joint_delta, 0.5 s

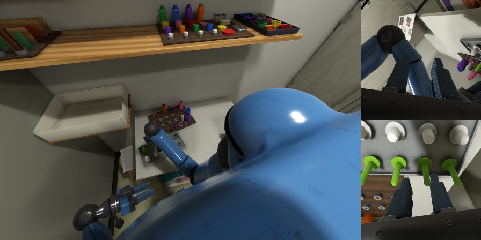R joints -13 4 115 -3 -105 8, 486 -135 930, 25 1 -97, -6 100 0, 31. L joints 0 -24 132 72 -106 -44, 242 10 1021, -17 -92 -36, 87 3 -50, 36. Torso joints 720. Base. Head -38 52. Camera 89 -46 1638, 48 -38 -79, -62 -78 0

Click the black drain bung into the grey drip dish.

R424594415483489568500 L499500500500501500500 B500500500
